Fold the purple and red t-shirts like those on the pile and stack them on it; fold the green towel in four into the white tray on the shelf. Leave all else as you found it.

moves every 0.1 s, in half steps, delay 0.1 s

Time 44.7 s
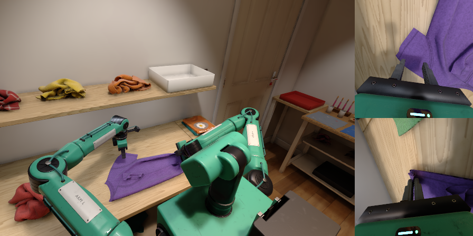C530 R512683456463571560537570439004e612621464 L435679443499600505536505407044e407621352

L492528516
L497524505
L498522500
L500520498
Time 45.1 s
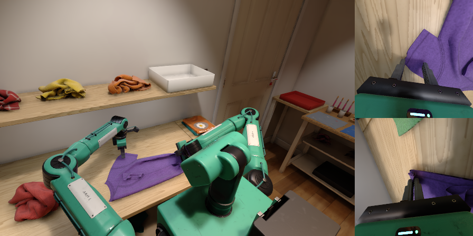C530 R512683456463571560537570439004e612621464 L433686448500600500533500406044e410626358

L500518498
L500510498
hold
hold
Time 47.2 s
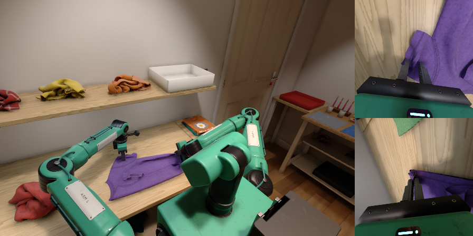C530 R512683456463571560537570439004e612621464 L434689444500600500534500406024e408626356

L502504492
L502504492500502500494
hold
L501504494498500500495
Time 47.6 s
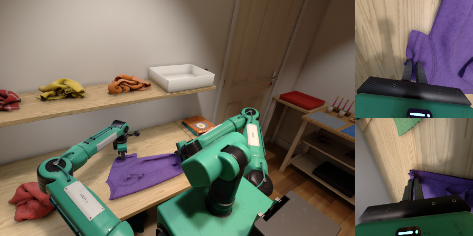C530 R512683456463571560537570439004e612621464 L434689444500600501533501406011e407626355

L502504492498500500495
L502504492
L502502492500500500500
hold
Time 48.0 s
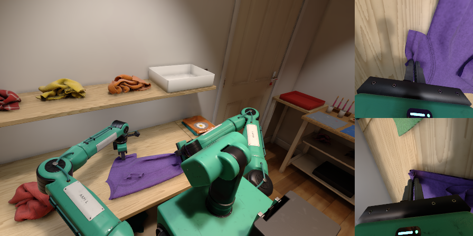C530 R512683456463571560537570439004e612621464 L435689443500600500533500406004e407626355

hold
hold
L500486494506498501500
L499468487514496503500
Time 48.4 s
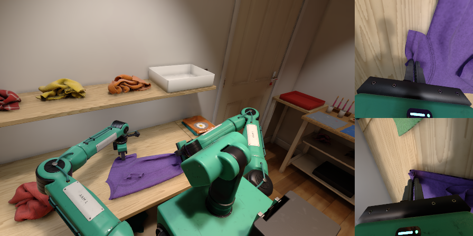C530 R512683456463571560537570439004e612621464 L435689443500600501533501406004e407626354

L499452481519494507500
L503448474522494510500e483466454
L508450469523494508500
L511454464523494508500
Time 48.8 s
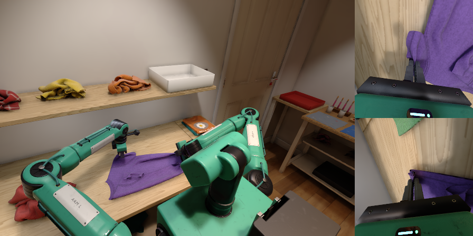C530 R512683456463571560537570439004e612621464 L435680439494599515536516408004e403621346

L515460458520492509500
L520466454520492509500
L523472452520494509500
L523478450518494509500e490482456
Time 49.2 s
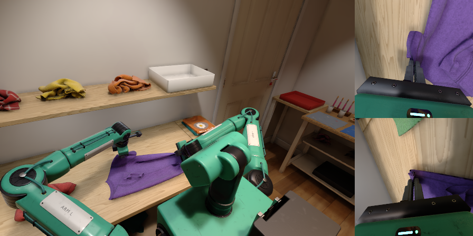C530 R512683456463571560537570439004e612621464 L439672430486595529539532414004e400616335

L525484449518492509500e492482459
L528490447518492509500
L527498449516494508500
L527508449515496508500
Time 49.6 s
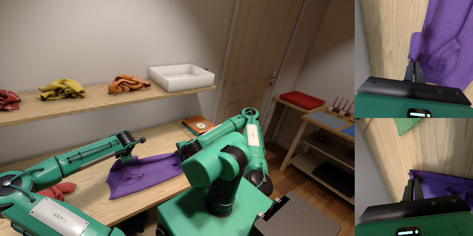C530 R512683456463571560537570439004e612621464 L444669420478588541541547422004e398613326

L527516451516496508500
L526522453516496508500
L525528457515496508500
L524534461513496507500
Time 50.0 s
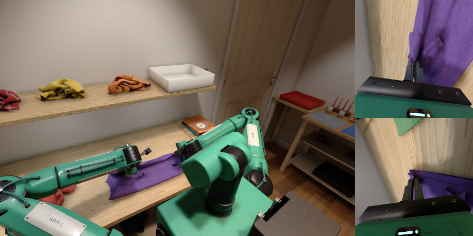C530 R512683456463571560537570439004e612621464 L450673410472581551540558429004e396613322

L521534468513498507500e499510512
L514532477509498506500
L509518488505500503500
hold
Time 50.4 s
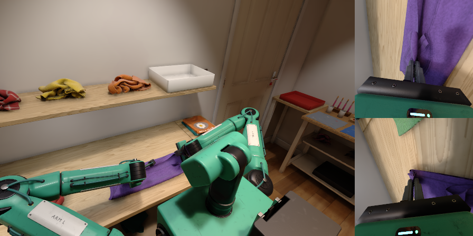C530 R512683456463571560537570439004e612620464 L453680404467576556538565434004e396616324

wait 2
L500498498
hold
L498498501
L494498507
L491498510
